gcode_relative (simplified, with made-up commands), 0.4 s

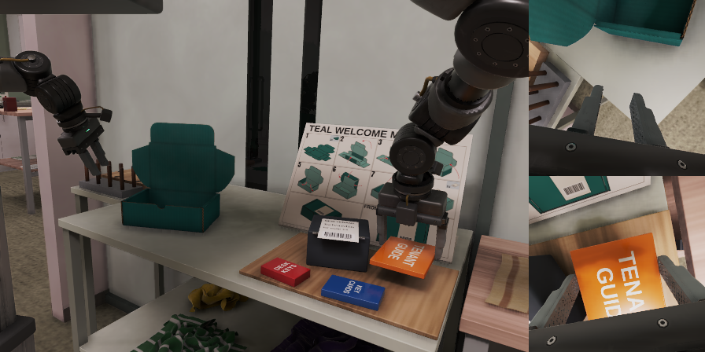R 357 -575 66, 30 -12 -95, -40 -91 -1, 94. L 527 190 143, 41 -18 -90, -91 2 -42, 34. Base. Camera -385 -404 350, 96 16 -22, 17 -99 3

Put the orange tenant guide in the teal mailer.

T1 G91 G1 X19.9 Y62.8 Z60.2 A-2.0 B-6.2 C12.5 S90.4
